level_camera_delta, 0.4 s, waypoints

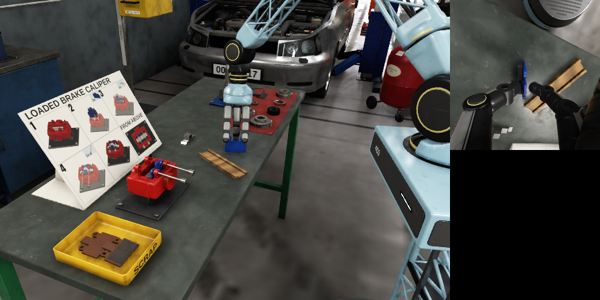R 51 545 1115, -1 98 -19, -6 -19 -98, 14, tips 0 -20 176, 30 125 157, 0 17 178, -30 122 160. Base. Camera 620, 1 48 87, 100 -2 0

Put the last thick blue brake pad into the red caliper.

R500500500500500500486t500507501i500500500m500490500r500503497 B500500500
